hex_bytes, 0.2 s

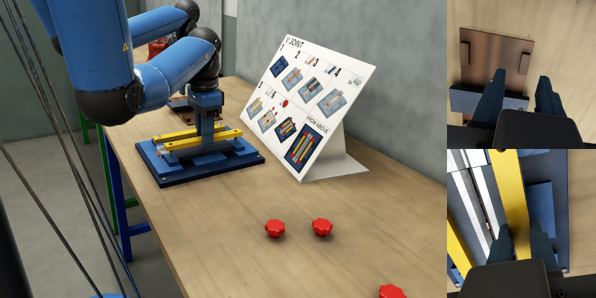R -43 378 808, 0 100 0, 44 0 -90, 22. L -103 342 1074, 0 100 0, -90 0 -44, 37. Base. Camera 1303, 0 45 89, 100 -1 0

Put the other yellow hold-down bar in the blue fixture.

7FA80A822800800800FFF8008008008008008009C4800800800
